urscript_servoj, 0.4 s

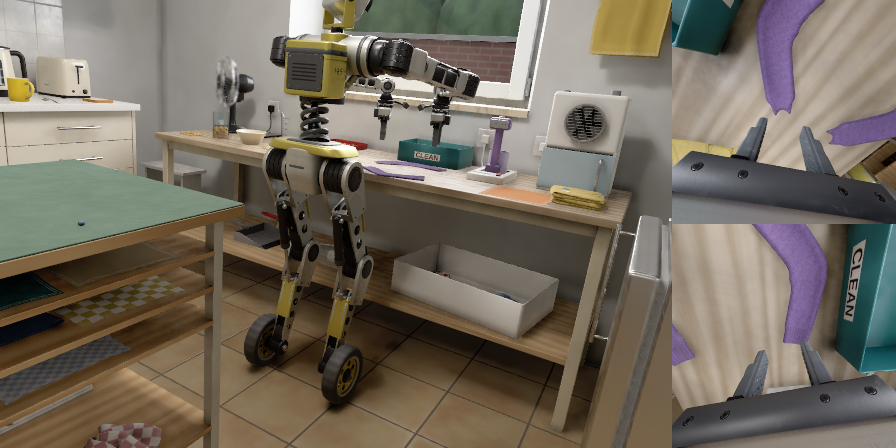R joints 76 30 -83 71 77 -83 -61, 557 -183 900, 7 2 -100, 98 19 7, 46. L joints 78 14 -88 75 76 -85 -5, 509 39 900, 6 2 -100, -91 -41 -7, 46. Torso joints 438. Base. Camera -1410 -961 1121, 82 51 -28, 55 -83 8
servoj([1.3329, 0.5290, -1.4462, 1.2314, 1.3468, -1.4444, -1.0665]) # right
rq_move(148) # right
servoj([1.3695, 0.2468, -1.5428, 1.3019, 1.3222, -1.4835, -0.0855]) # left
rq_move(148) # left
set_torso([0.438])
set_base([0.000, 0.000, 0.0000])

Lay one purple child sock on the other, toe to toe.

servoj([1.2693, 0.4717, -1.4584, 1.1000, 1.3182, -1.3586, -1.1669]) # right
rq_move(162) # right
servoj([1.2996, 0.1671, -1.5698, 1.1697, 1.2670, -1.4094, -0.0761]) # left
rq_move(162) # left
